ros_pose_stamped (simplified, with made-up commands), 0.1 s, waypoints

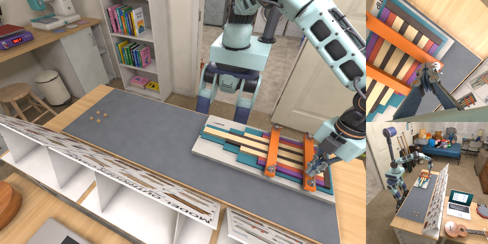R 516 390 104, 1 1 -100, 64 77 2, 0. Base. Camera 949 152 610, -64 -31 -71, -42 91 -1
pose: {position: {x: 0.5157, y: 0.3904, z: 0.1041}, orientation: {x: 0.340, y: 0.941, z: 0.008, w: 0.003}}
gripper: {position: 0.0000}
base: {forward: 0.0000, left: 0.0000, turn_left: 0.000}

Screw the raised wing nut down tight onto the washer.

pose: {position: {x: 0.5127, y: 0.4015, z: 0.1101}, orientation: {x: 0.324, y: 0.946, z: 0.005, w: 0.000}}
base: {forward: 0.0000, left: 0.0003, turn_left: 0.000}
